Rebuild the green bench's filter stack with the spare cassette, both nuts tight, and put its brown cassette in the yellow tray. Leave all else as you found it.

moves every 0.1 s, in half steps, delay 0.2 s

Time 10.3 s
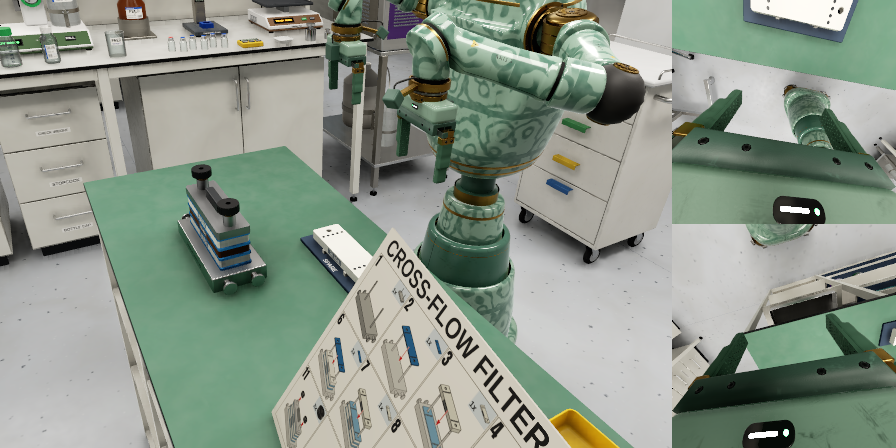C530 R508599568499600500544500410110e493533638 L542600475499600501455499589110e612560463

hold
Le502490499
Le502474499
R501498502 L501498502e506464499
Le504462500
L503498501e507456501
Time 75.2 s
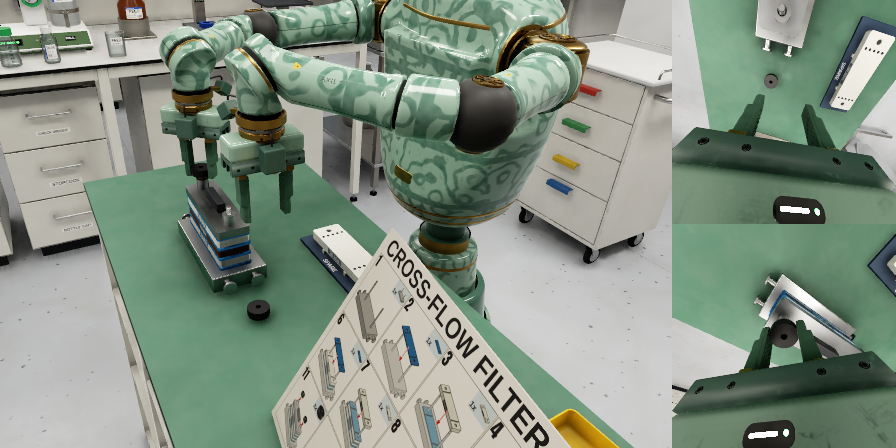C530 R442611481500600500597500477034e461559552 L478600430500600500587500550053e549553415

R501498502500404500500
R503498501498380501500e498490501
R503500501498376501500
R503500501498376501500
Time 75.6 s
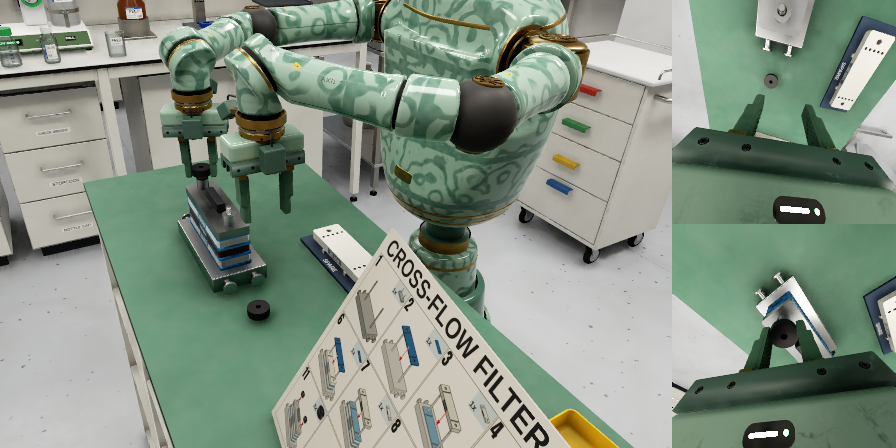C530 R442611481500600500598500521034e461558552 L478600430500600500587500550053e549553415

R503500501499374503500
R503500501499376503500
R503500501498378501500
R503500501498376501500
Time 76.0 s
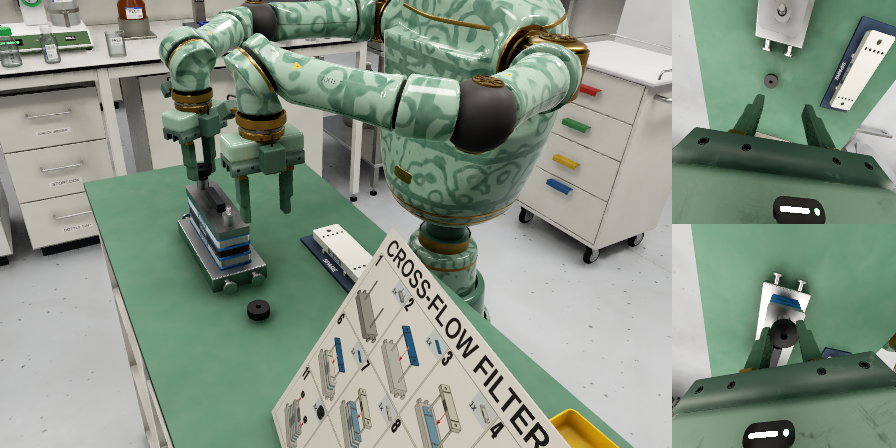C530 R442611481500600500545500589034e461555551 L478600430500600500587500550053e549553415

R503500501498376501500
R503500501497376499500
R502500499497376499500
R502500499497376499500
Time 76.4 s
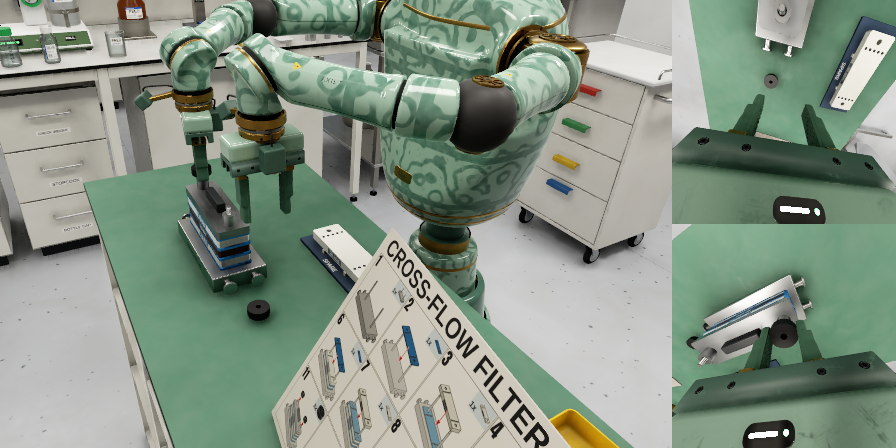C530 R441610481499600500459499591034e461552551 L478600430500600500587500550053e549553415

R502500499497376499500
R503500501497378499500
R503500501497376499500
R503500501500378500500
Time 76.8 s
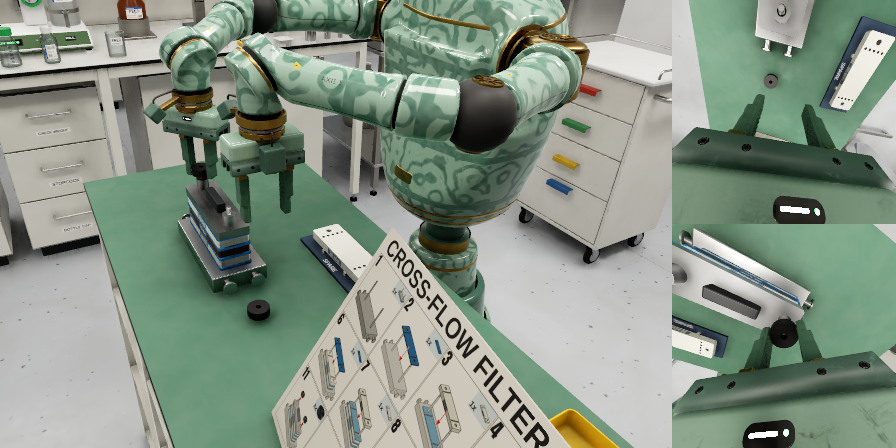C530 R441610481500600500403500525034e461549551 L478600430500600500587500550053e548553415

R503500501500376500500
R503500501498376501500
R503500501498376501500
R503500501500378500500
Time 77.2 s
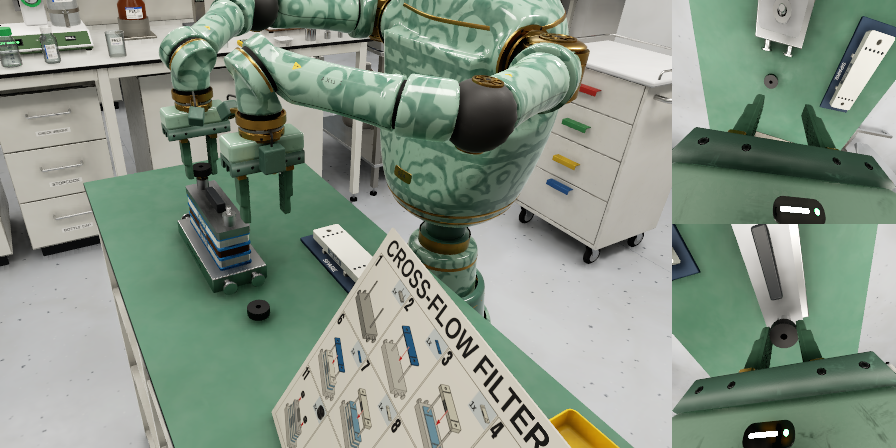C530 R441610481500600500420500441034e461547551 L478600430500600500587500550053e549553415

R503500501500376500500
R503500501499374498500
R503500501499382498500
R503500501498420501500
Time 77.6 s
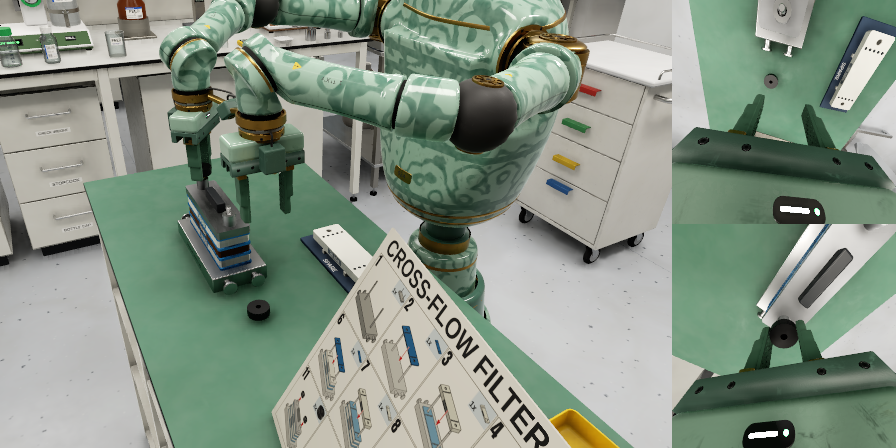C530 R441610481499600500495500400034e462545550 L478600430500600500587500550053e549553415

R503500501498458501515
R503500501500486500514
hold
hold
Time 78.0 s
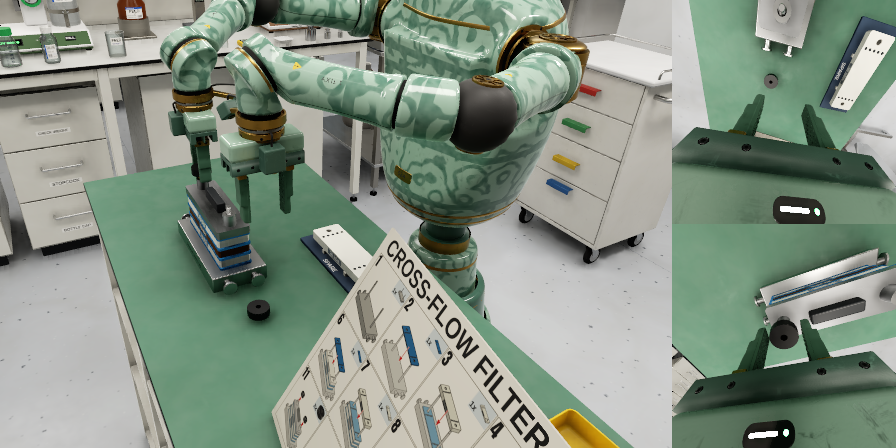C530 R442610481500600500544500410048e462544550 L478600430500600500587500550053e549553415

R500498500499508498500
R500498500500546500500e498510505
R500498500500588500500
R501500502500610500500
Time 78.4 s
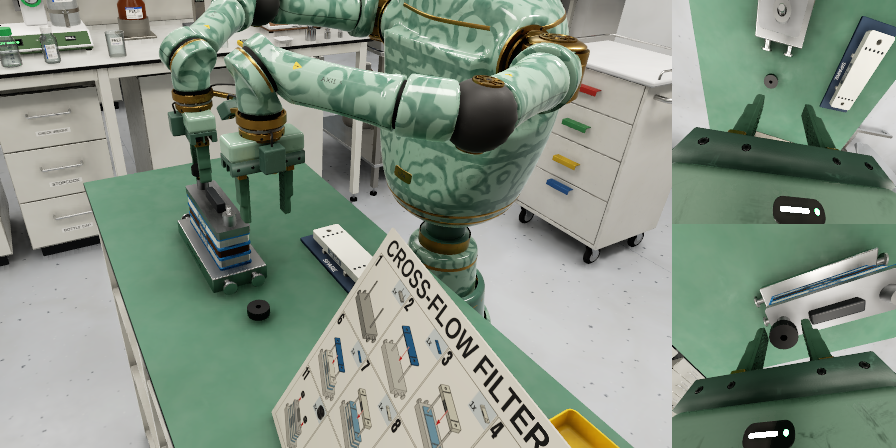C530 R442610481500600500539500408048e462544550 L478600430500600500587500550053e549553415

R501500502502614499500
R501498502502616499500
R500498500500616500500
R500500500500616500500
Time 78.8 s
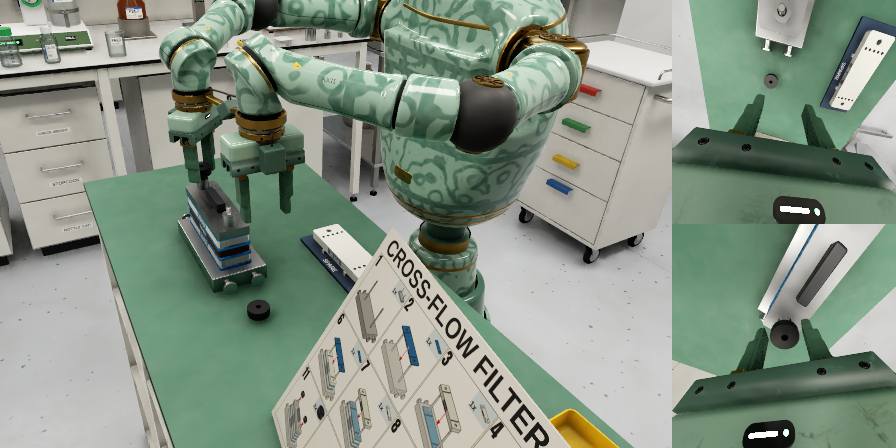C530 R442610481500600500463500407048e461546551 L478600430500600500587500550053e549553415

R503500501502616499500
R503498501502614499500
R502498499502616499500
R500500500501614502500
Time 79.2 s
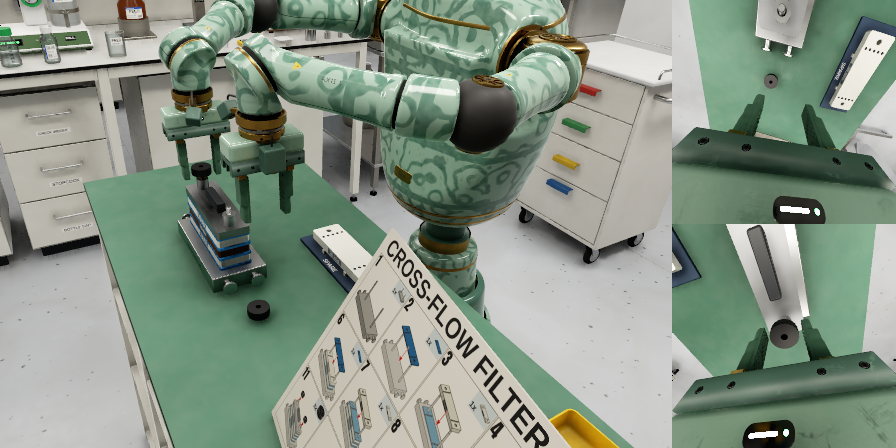C530 R442610481500600500406500465048e461547551 L478600430500600500587500550053e549553415

R500498500501614502500
R501498502502616499500e498518505
R501500502502616499500
R501500502502614499500
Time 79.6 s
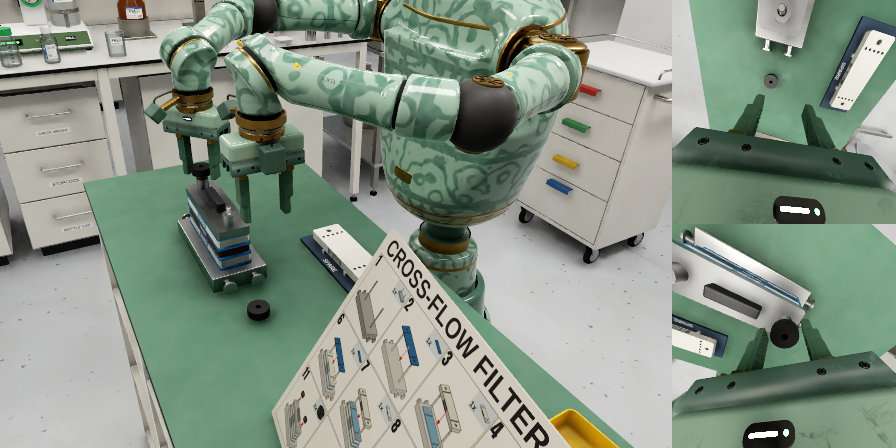C530 R442610481500600500411500545048e461549551 L478600430500600500587500550053e549553415

R502500499500616500500
R502498499500616500500
R501498502502616499500
R501498502502616499500
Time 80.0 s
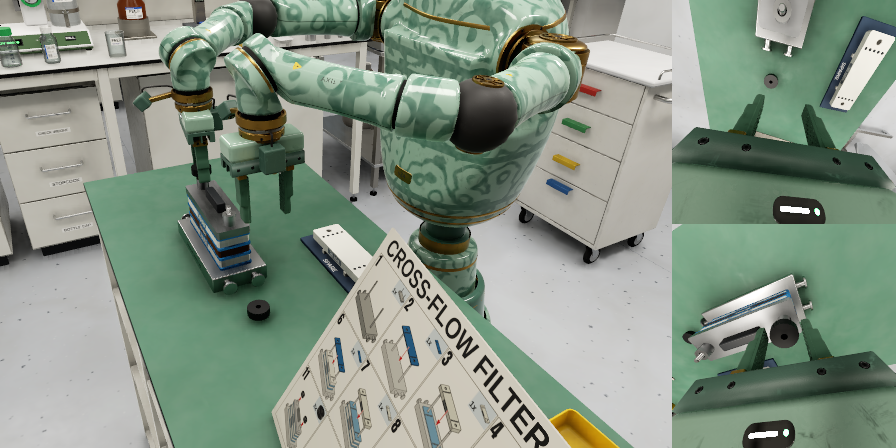C530 R442611481500600500473500596048e461552552 L478600430500600500587500550053e549553415

R500500500502616499500
R500500500502616499500
R500498500502614499500
R503500501502616499500
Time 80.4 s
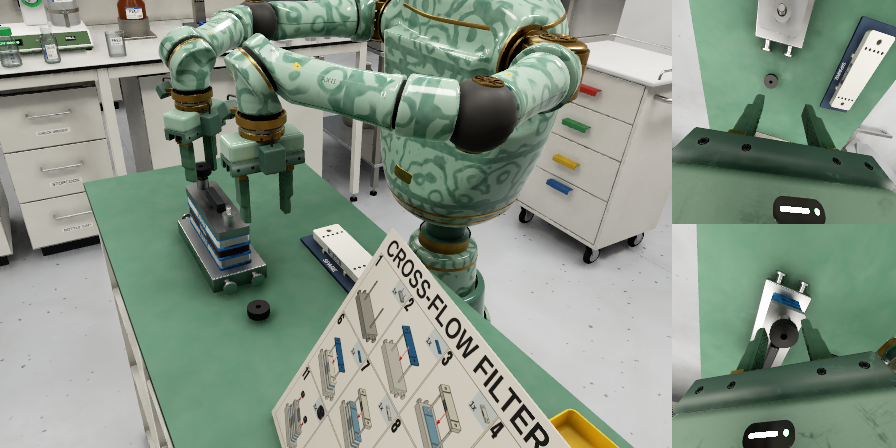C530 R442610481500600500553500585048e460554552 L478600430500600500587500550053e549553415

R503498501501614502500
R501498502501614502500
R501500502502608499500
R500500500501570497500
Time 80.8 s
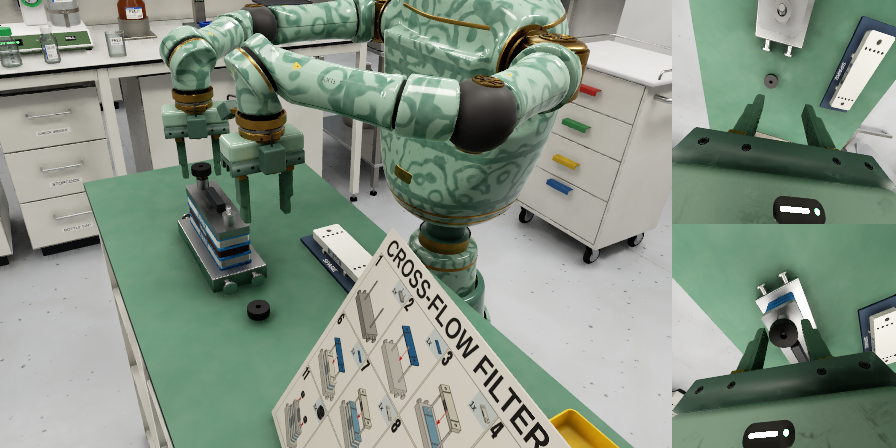C530 R442610481499600500598501518048e461557552 L478600430500600500587500550053e549553415

R500498500500526500500
hold
hold
R501500502500498500477
